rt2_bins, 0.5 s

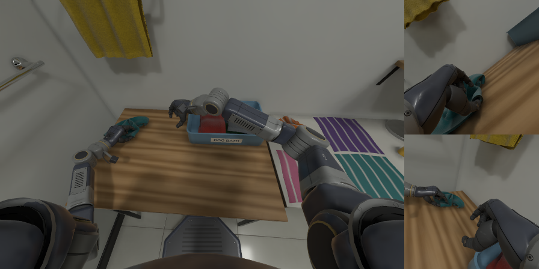R 519 122 187, -6 43 -90, 79 57 22, 27, tips 15 18 124, 15 76 125, 6 44 74, -10 40 66, -21 39 59. L 567 389 35, 63 -23 -74, -70 26 -67, 21, tips 15 -22 124, 15 -71 125, 6 -43 75, -10 -40 66, -21 -39 59. Base. Head 0 52. Camera 108 1 615, 61 0 -79, 0 -100 0

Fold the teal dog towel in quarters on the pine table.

0 128 128 128 128 128 128 182 128 128 128 128 128 128 128 128 128 128 128 128 128 128 128 133 137 129 128 128 128 200 128 128 128 128 128 128 128 128 128 128 128 128 128 128 128 128 128 128 128 128
